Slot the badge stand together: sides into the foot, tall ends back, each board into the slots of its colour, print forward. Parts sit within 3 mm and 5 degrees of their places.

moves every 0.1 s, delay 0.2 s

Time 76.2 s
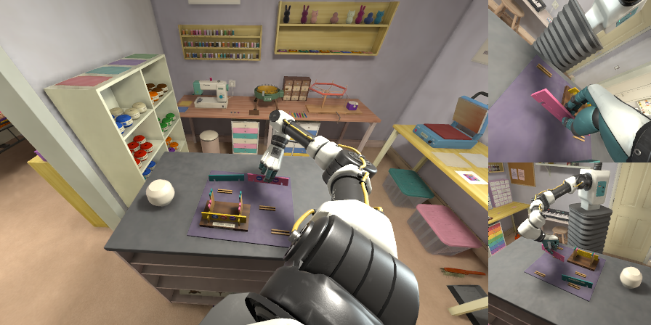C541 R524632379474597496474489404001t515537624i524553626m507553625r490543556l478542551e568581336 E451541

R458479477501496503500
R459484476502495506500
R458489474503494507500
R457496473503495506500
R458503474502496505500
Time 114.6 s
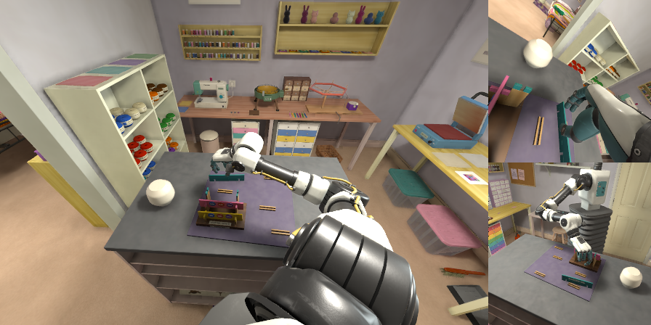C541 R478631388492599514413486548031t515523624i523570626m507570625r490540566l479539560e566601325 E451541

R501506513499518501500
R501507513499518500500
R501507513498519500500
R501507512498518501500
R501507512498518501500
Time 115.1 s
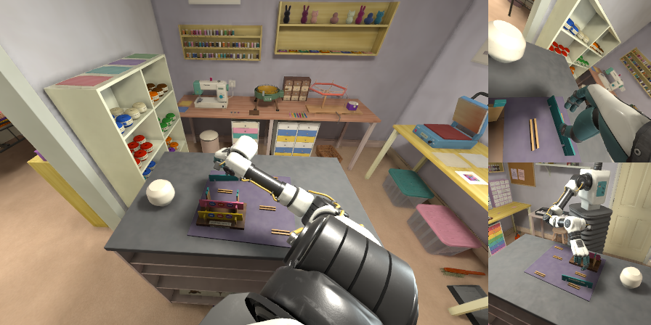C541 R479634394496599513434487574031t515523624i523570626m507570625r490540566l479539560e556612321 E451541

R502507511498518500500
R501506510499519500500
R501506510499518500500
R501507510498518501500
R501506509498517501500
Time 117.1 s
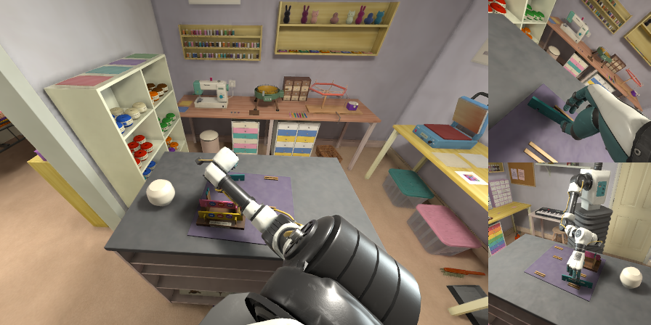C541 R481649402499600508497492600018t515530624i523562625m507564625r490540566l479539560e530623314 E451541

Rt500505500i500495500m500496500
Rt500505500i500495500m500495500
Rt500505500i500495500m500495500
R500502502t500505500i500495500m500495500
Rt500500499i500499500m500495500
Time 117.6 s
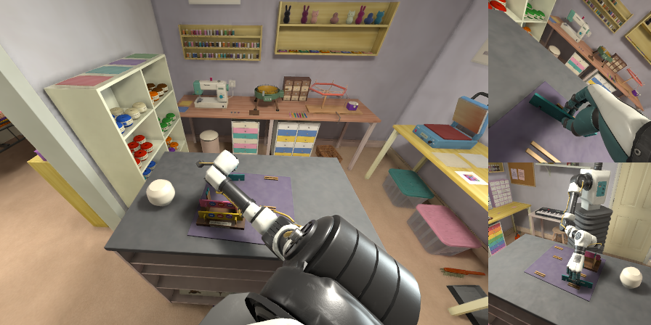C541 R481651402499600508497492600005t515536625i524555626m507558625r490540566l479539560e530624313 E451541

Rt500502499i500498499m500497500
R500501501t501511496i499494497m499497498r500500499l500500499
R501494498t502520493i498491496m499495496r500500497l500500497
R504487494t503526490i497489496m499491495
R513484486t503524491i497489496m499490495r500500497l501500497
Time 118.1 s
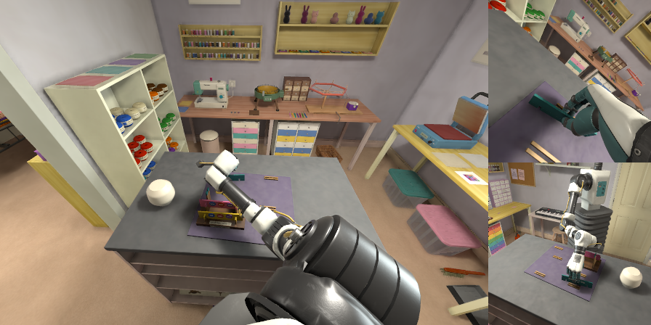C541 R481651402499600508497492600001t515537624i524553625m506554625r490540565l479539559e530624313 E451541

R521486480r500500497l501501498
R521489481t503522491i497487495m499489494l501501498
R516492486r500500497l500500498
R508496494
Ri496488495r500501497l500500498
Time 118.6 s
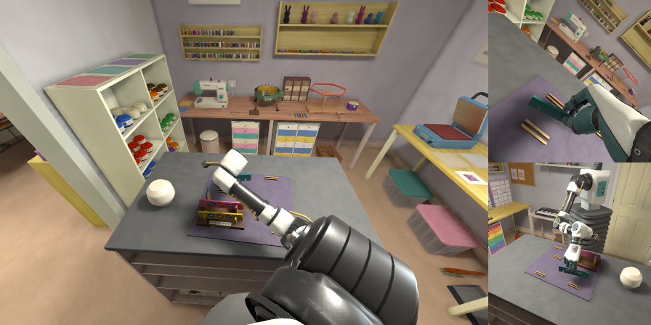C541 R489644394499600508497492600000t515539624i525553626m505554625r490540561l479540555e542623312 E451541

R499501502
hold
Rr499501498l500501498 B500500501
B500500511
B500499528
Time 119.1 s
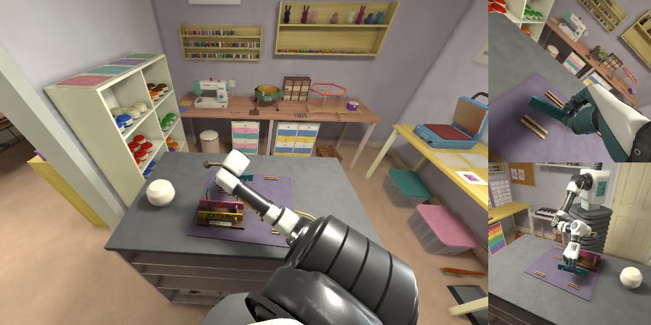C541 R490643392499600508497492600000t515539624i524553626m505554625r490541558l479540553e547622312 E451541

Ri496488494r500502499l500501499 B501498545
B501498554
B501498554
B501499545
B500499529
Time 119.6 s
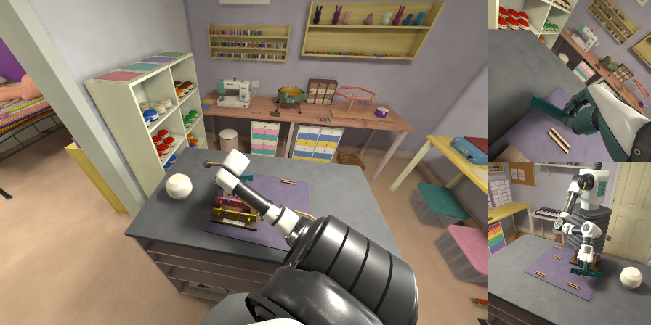C541 R490643392499600508497492600000t514539624i523553625m505554625r490543556l478542551e548622311 E451541

hold
hold
hold
hold
R499501502
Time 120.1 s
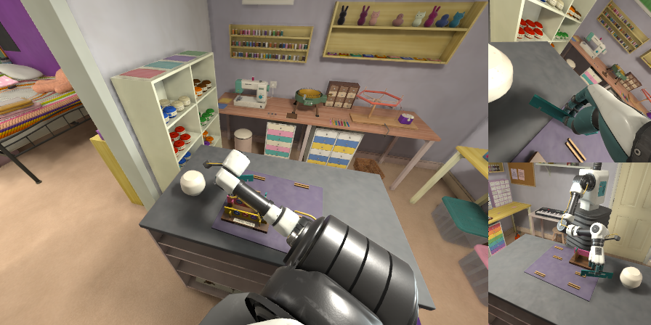C541 R490643392499600508497492600000t514539624i523553625m505554625r490543556l478542551e547622312 E451541

hold
hold
R497494504499497500500
R494488507499493500500
R493485508499488500500
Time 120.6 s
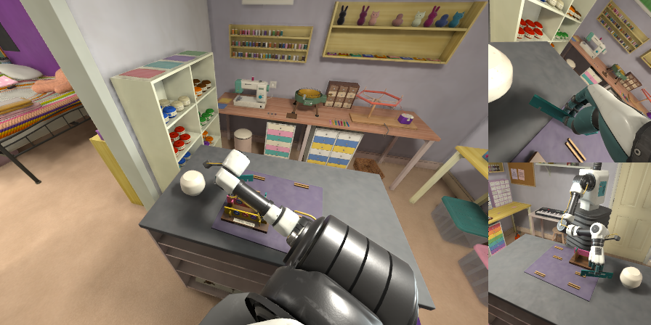C541 R490643392499600508497492600000t514539624i523553625m505554625r490543556l478542551e547622312 E451541

R492487508498483500500
R493487508498481500500
R493487507498481500500
R493487506497481499500
R493487506497481499500
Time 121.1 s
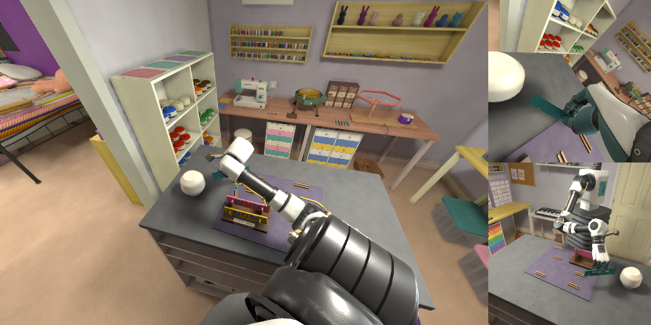C541 R486635395498600505470495595000t514539624i523553625m505554625r490543556l478542551e551616319 E451541

R494488506498481500500
R494488506499481500500
R495488505498482500500
R496488504498482499500t502522491
R496488503499481499500
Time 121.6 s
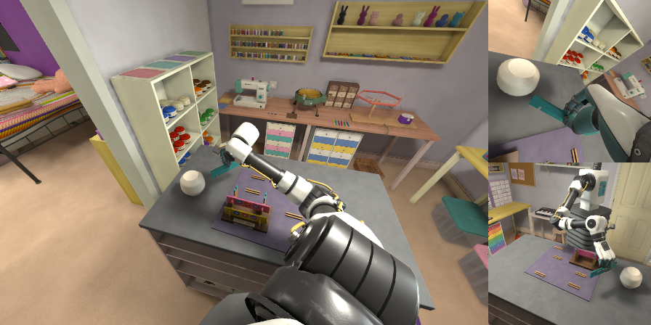C541 R483628397499600501439499579000t514539624i523553625m505554625r490543556l478542551e556606327 E451541

R496488502499481499500
R497488502499481500500
R498488501499481500500
R499489500499482499500
R500489500499481499500
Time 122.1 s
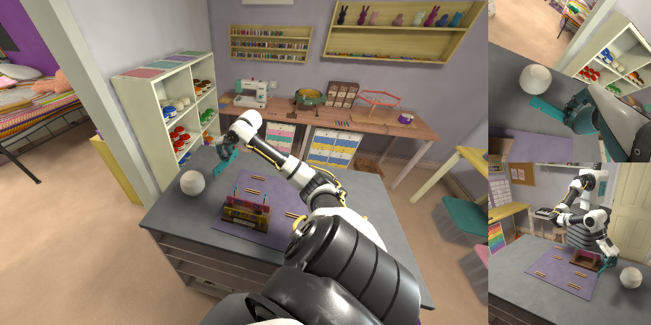C541 R482621397500600498416501554000t514539624i523553625m505554625r490543556l478542551e556598333 E451541

R500490499499481499500
R501490498499481499500
R502490497499482500500
R503490496499482500500
R504491495500481500500
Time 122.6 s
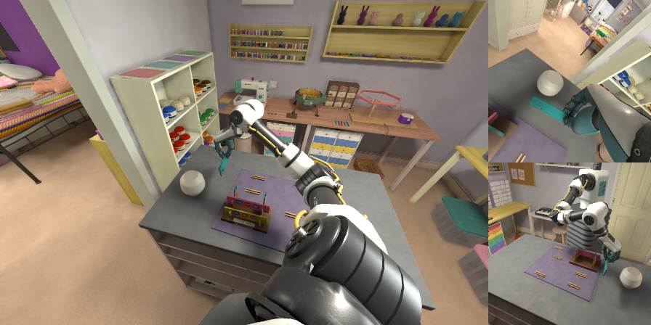C541 R482615395503600498402503521000t514539624i523553625m505554625r490543556l478542551e553594337 E451541

R504491494500481500500
R505491493499481500500
R506492492499481500500
R507493491500481500500
R508494490499482500500
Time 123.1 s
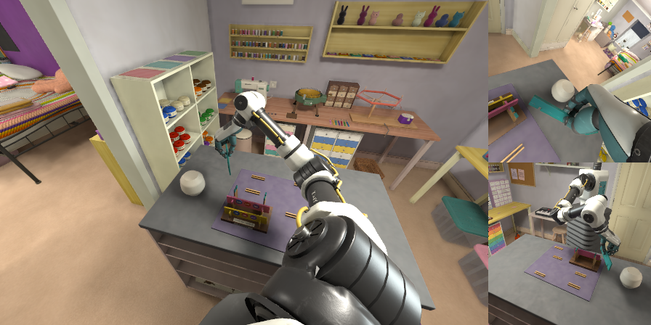C541 R485610390503600498401503486000t514539624i523553625m505554625r490543556l478542551e551590340 E451541

R509494489499481500500
R511494488499481501500
R512496487499481501500
R513498485499481501500
R513499484498482501500
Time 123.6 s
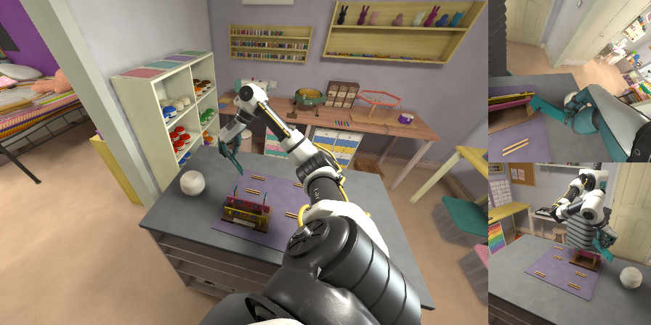C541 R490606383503600499412502453000t514539624i523553625m505554625r490543556l478542551e553586341 E451541

R514501483498482501500
R516503482498481501500
R517506481498481502500
R518510480497482502500
R518515480496482501500
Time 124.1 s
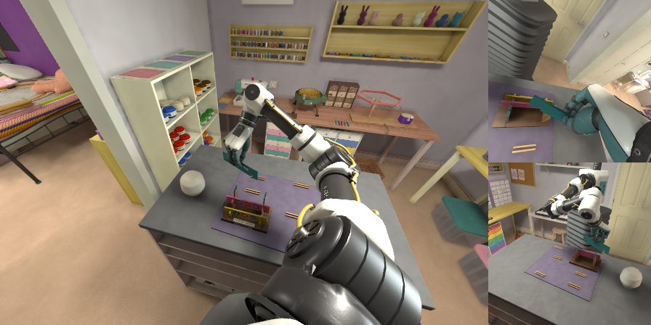C541 R498606372501600498433499425000t514539624i523553625m505554625r490543556l478542551e560581340 E451541

R515520483496483501500
R512523488497485501500
R507525493497489501500
R503523498498493500500
R501514501499496500500
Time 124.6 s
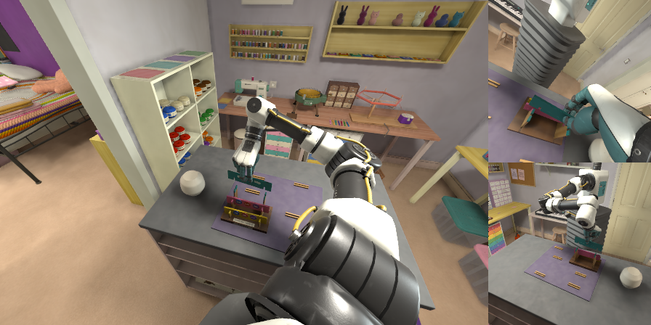C541 R507616362500600492459493409000t514539624i523553625m505554625r490543556l478542551e569576337 E451541

R500506503
hold
hold
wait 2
R498500504
hold
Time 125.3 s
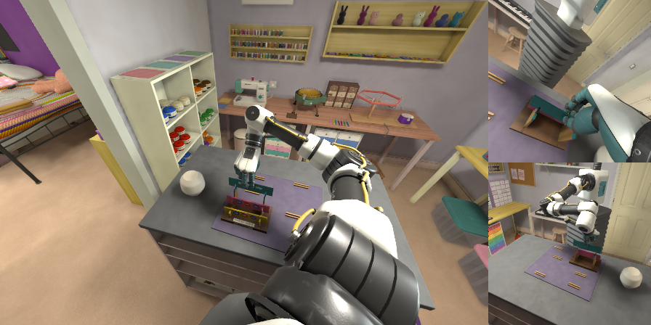C541 R507620361500600491464492407000t514539624i523553625m505554625r490543556l478542551e568580336 E451541

hold
Rt503521491m500488493
hold
hold
R499506503500499500500
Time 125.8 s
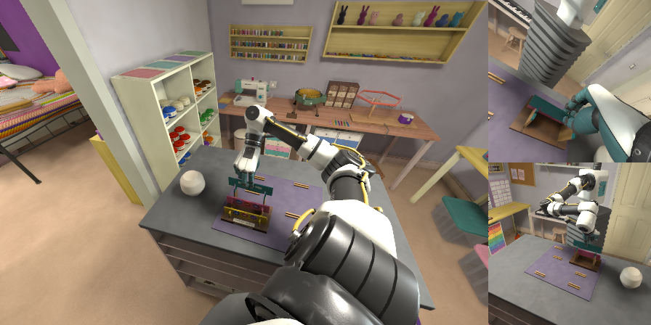C541 R507620361500600491463492407000t514539624i523553625m505554625r490543556l478542551e568581336 E451541

R499510503500497500500
R499511503
R499509503
R500508504
R499508504
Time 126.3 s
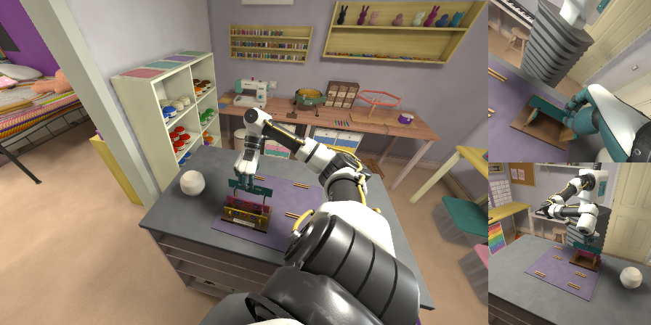C541 R507623361500600491466492406000t514539624i523553625m505554625r490543556l478542551e566584336 E451541

R499506504
hold
R499501503
hold
hold
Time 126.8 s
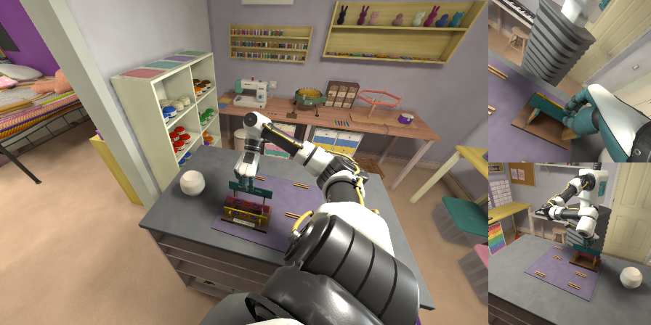C541 R507626361500600491466492406000t514539624i523553625m505554625r490543556l478542551e565586335 E451541

R499502503501499500500
R500503504
R500504503
R499504503
R500504505497500501500
R500503507494500502500
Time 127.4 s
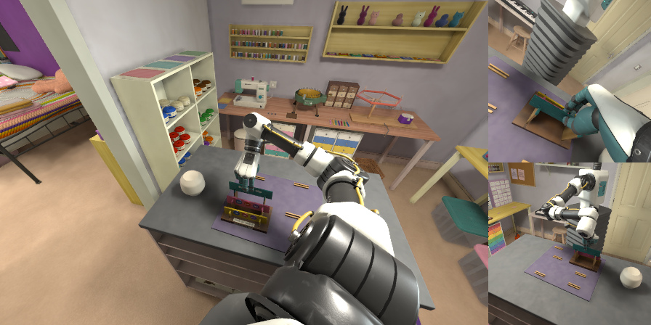C541 R507627362500600492467493406000t514539624i523553625m505554624r490543556l478542551e566586335 E451541

R499503505498500501500
R498503501504500499500
R499503500505500498500
R499502502
Rt502522491i498488496m500490495
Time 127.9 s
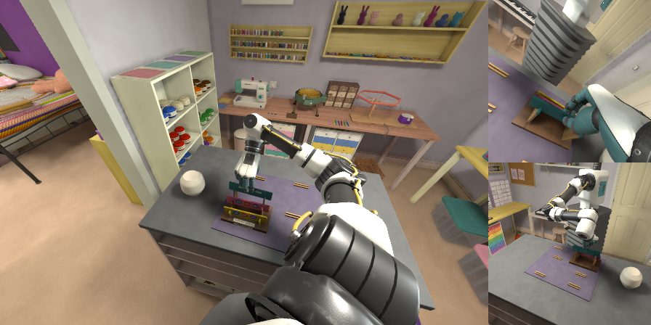C541 R507628362500600492467492406000t514539624i523553625m505554624r490543556l478542551e565587335 E451541

hold
hold
R498500503499500499500
R497499504
R498500505496501500500
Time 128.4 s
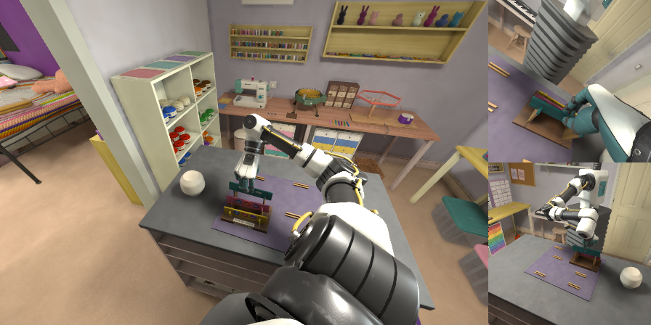C541 R507628362501600492467493406000t514539624i523553626m506554624r490543556l478542551e565587335 E451541

R501501506493501503500
R502502506493501504500
R501503506495501503500
R499503503502500499500
R497503499509499495500
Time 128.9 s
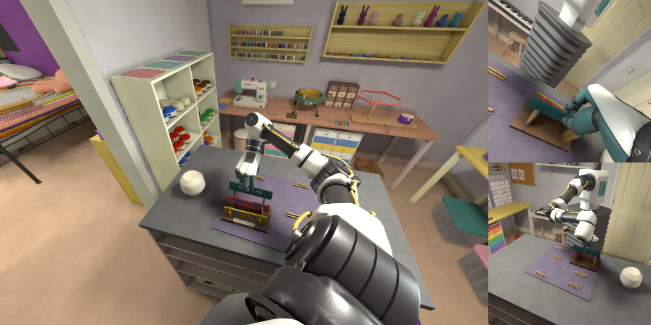C541 R508628363497599484466484407000t514539624i523553626m506554625r490543556l478542551e562589336 E451541

R497502499508499495500
R497502501
hold
hold
R499500502501500503500t504526488i497486493m499488493
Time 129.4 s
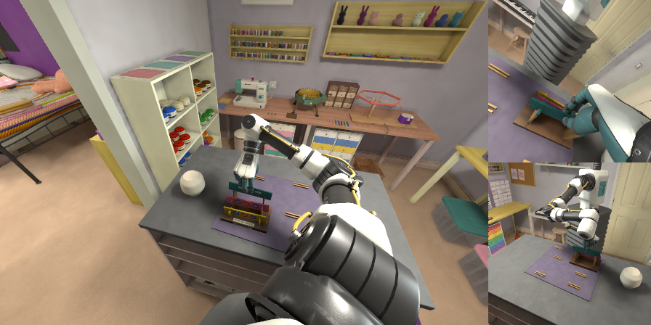C541 R507628362502600492466493406000t514539624i523552626m506554624r490543556l478542551e563589335 E451541

R500499502502499505500t505533483i496482491m499484491
R501498502501499504500t505534482
R500498503501500503500m500484490
R499499503i496482491
R499500503500500501500
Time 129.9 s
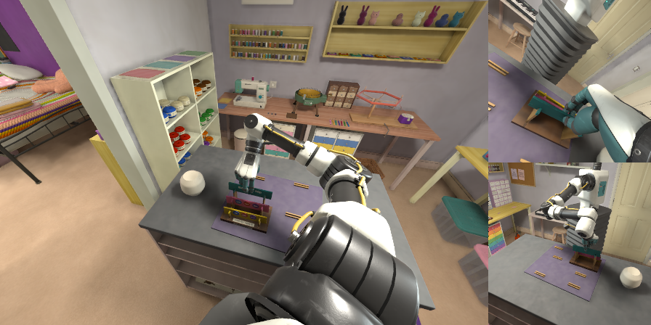C541 R507627362497600493467493406000t514539624i523552625m505554625r490543556l478542551e567585335 E451541

Rm500483490
hold
hold
R500500503500502502500
R501500503500505503500
hold
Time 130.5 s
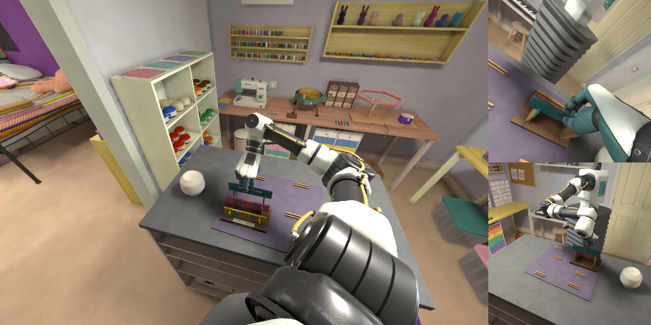C541 R507627362495600494467493406000t514539624i524552625m506554625r490543556l478542551e568583335 E451541

hold
hold
R498499504
R499497504499501500500
hold
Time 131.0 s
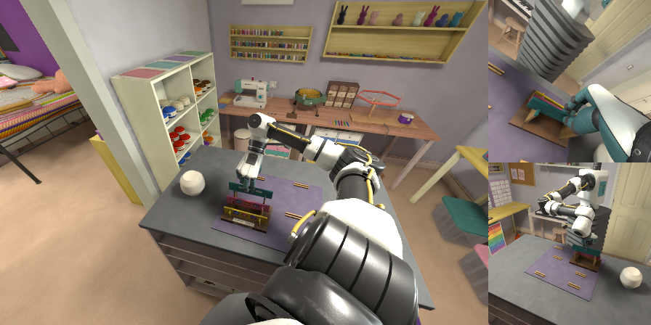C541 R507627362493600494463492407000t514539624i524552625m506554625r490543556l478542551e571578335 E451541

R499499504
hold
hold
R498502504499500498500t506534482i495482491
R498504505499500495500
R498505505498500494500
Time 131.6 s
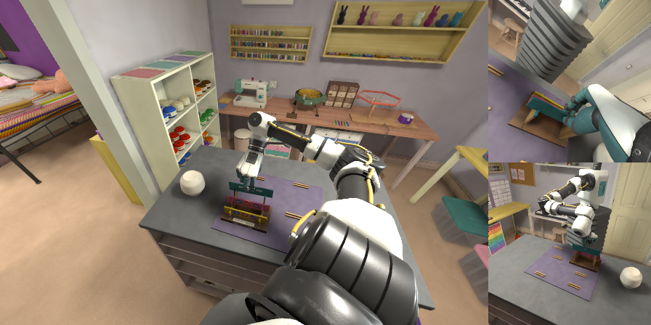C541 R508626362494600493463491408000t514539624i524552625m506554625r490543556l478542551e571577335 E451541

R498505504498500495500
hold
R498502503
hold
hold
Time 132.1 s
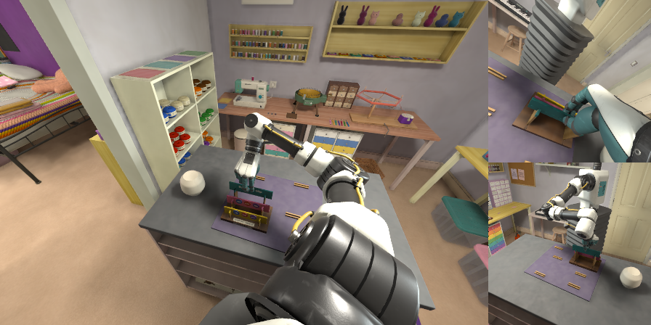C541 R507627362501600491462492408000t514539624i523552625m506554625r490543556l478542551e566586335 E451541

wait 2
R500501505496502502500
R501502507491504504500
R502503508489504504500
R501503507490504504500
R500504505494502502500
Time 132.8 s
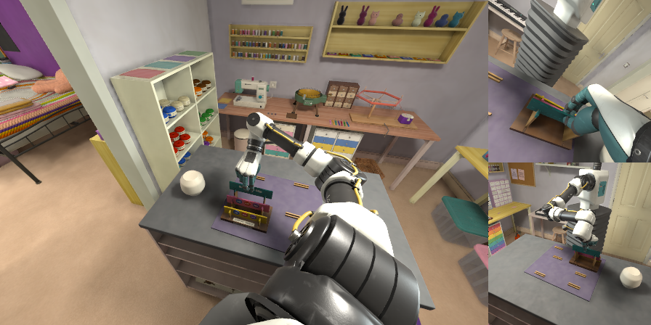C541 R508628363497598483459483410000t514539624i523552625m506554625r490543556l478542551e565587336 E451541

R499504504497501501500t507533483m499482489
R499504503
hold
hold
R499504502503500498500
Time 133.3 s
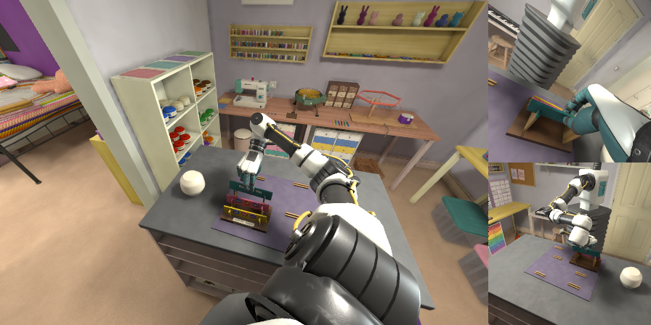C541 R508628363493597475458474413000t514539624i523552625m506554625r490543556l478542551e562589336 E451541

R499506500506499497500
R499508500506498497500
R499509500506498497500
R499509501505498496500
R499510501505498496500
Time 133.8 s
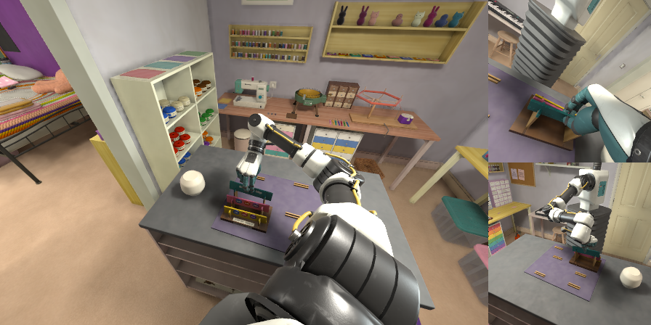C541 R508629363496598482459482411000t514539624i523552625m506554624r490543556l478542551e563588336 E451541

R498509501504498497500
R498509502504498498500t506535481i496483491m499485492
R498510502
hold
Ri493484493
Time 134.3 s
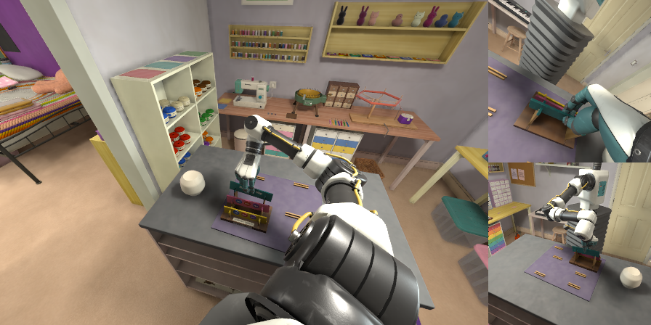C541 R508629363501600491462492408000t515539624i525552625m508553624r490543556l478542551e565588335 E451541

hold
R500509502500500499500
R499510501503500498500
R498511500505500498500
R499512501
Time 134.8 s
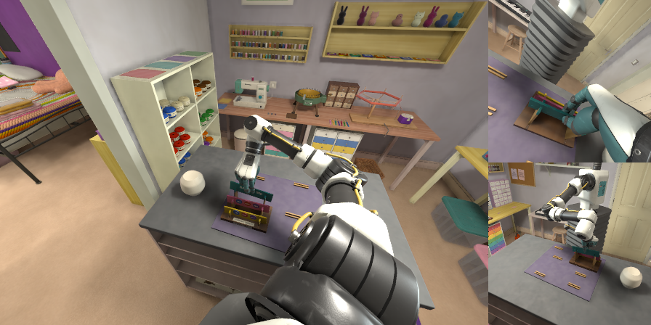C541 R508629363502600492462493408000t516539624i525552626m509554623r490543556l478542551e565588335 E451541

R499513502499500500500
hold
R498513503
hold
hold
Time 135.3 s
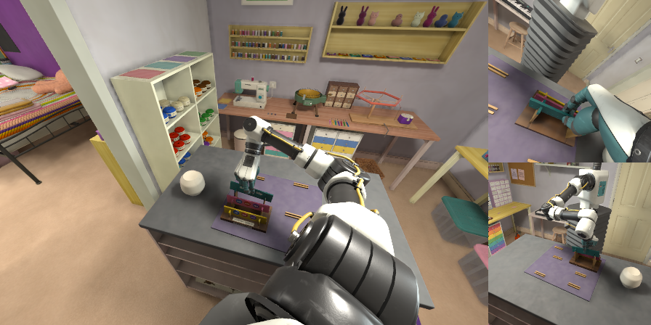C541 R508630363503600494462496408000t516539624i525552626m509553623r490543556l478542551e566587335 E451541

R499508503499499502500
R499504504499499504500
R499503504499499504500
R499502504t504534482i494482491
R499502503
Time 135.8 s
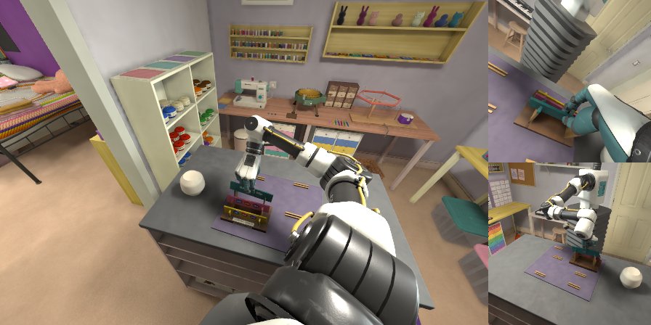C541 R508629363499600494463494407000t516539624i525552626m509554624r490543556l478542551e567585335 E451541

R499502503
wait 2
Rt502519492i497491496m497492496
Rt501500500i500499500m500499500
Rt500498500i500502500m501502500
Rt500496500i500504500m501504500
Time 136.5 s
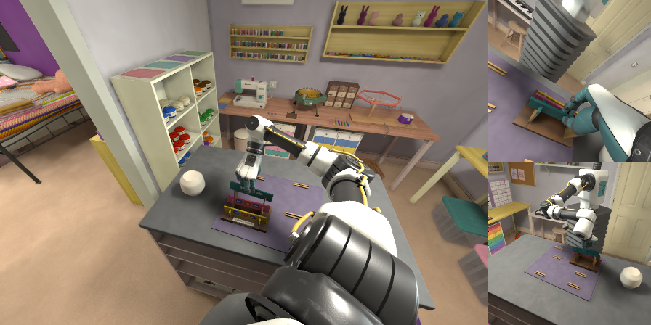C541 R508629362498600493463493407000t516539624i525552626m509554624r490543556l478542551e568584335 E451541

Rt499493500i500508499m501508500r500499502l500499501
Rt499493500i499511500m499508501r500496504l501497503
Rt499496500i499507500m498504501r500499505l500499504
Rt500499500i499502500r500499503l501499503
R498500503500500501500t500501500i499499500m498499500r500501505l501499506
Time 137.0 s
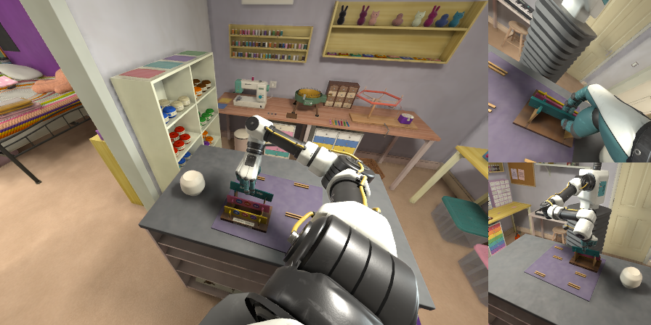C541 R508630362498600493463493407014t515532624i525560625m510561624r490542558l478541552e568584335 E451541

R497501504
R493500505500499502500m499500500
R486499508499498504500r500500502
R482498509499498505500
R483499508500499505500r500499501
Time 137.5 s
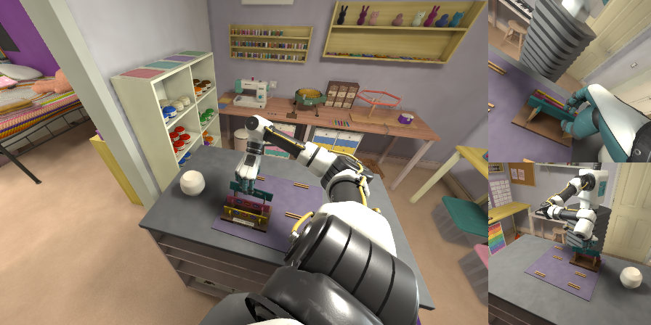C541 R507629363497600493464493407016t515531624i524563626m507562625r490541564l479539559e567585335 E451541

R489500506500499503500r500499501
hold
R499501504
hold
R499501503
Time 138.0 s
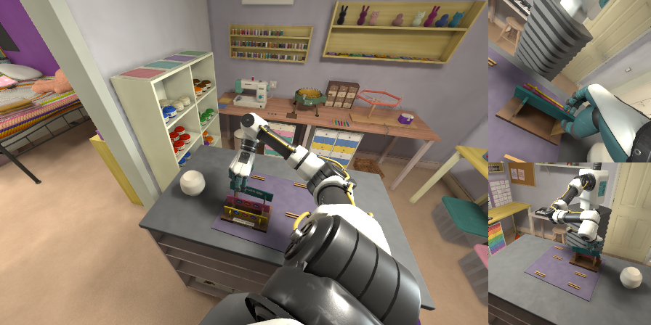C541 R500628365490599492467489406016t515531624i524563626m506562625r490540566l479539559e560591335 E451541

R499501502t500505500i500494500m500496500
hold
Rt500505500i500494500m500496500
Rt500505500i500494500m500495500
Rt500504500i500494500
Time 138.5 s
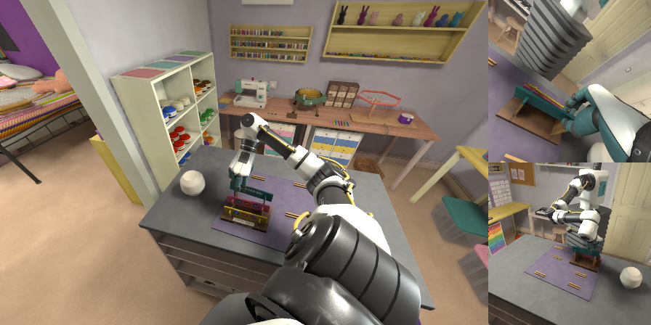C541 R500628365490599492467490406008t515535624i524558626m506559625r490540566l479539559e560591335 E451541

Ri500495499m500495500
Rt500501499i499497499m500499500
Rt501515495i498492497m499494497r500500499l500501499
Rt503528487i496486494m499489493r500500497l500500498
Rt505536481i495481491m499484490l501500497
Rr500500497l501500497
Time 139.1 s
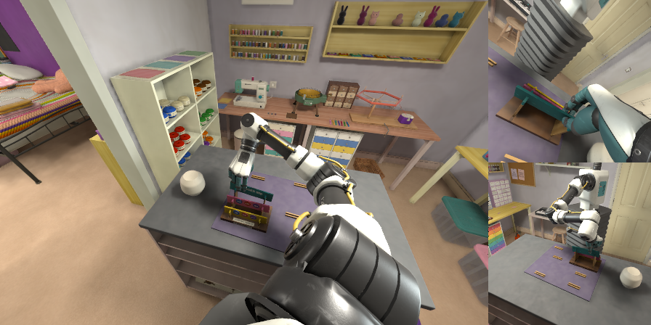C541 R500628365490599492467490406001t515538624i524553626m506554625r490540566l479539559e560591335 E451541

Rt505534482i495481491r500500497
R499501502r500500497l501500498
Rr500500497l500500498
R499503502
R499505502i495481491m503485491r500501497l500500498
R499508502
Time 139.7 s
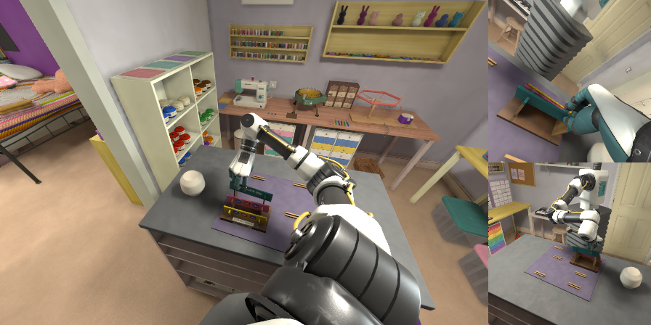C541 R500628365490599492467490406000t513539624i524553626m502554624r490540560l479539555e560591335 E451541

R499510502
R499511502m501485492r499501498l500501499
R499508503
R500506503
hold
